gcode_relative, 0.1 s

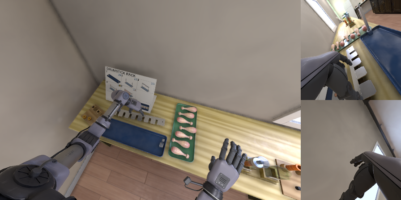R 447 -165 354, 89 -5 -45, 45 1 89, 96, tips 15 -12 123, 26 105 124, 5 106 125, -16 106 122, -40 102 103. L 489 345 65, 0 -1 -100, -43 91 -1, 60, tips 15 5 124, 25 -97 126, 5 -44 74, -11 -40 66, -27 -37 60. Base. Camera 218 38 877, 45 30 -84, 55 -83 0

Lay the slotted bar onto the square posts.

T2 G91 G1 X-0.3 Y0.2 Z-10.1 A0.0 B0.0 C0.0 S60.0
